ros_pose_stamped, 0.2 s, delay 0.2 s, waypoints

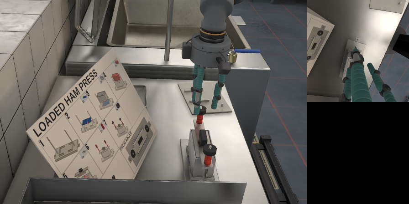R 614 54 163, 0 0 -100, -53 -85 0, 54. Base. Camera 801 899 706, -5 -84 -54, -100 3 5
pose: {position: {x: 0.6143, y: 0.0541, z: 0.1628}, orientation: {x: 0.961, y: -0.275, z: 0.000, w: 0.000}}
gripper: {position: 0.0544}
base: {forward: 0.0000, left: 0.0000, turn_left: 0.000}

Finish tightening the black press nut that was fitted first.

pose: {position: {x: 0.6143, y: 0.0511, z: 0.1454}, orientation: {x: 0.962, y: -0.273, z: 0.000, w: 0.003}}
base: {forward: 0.0000, left: 0.0002, turn_left: 0.000}
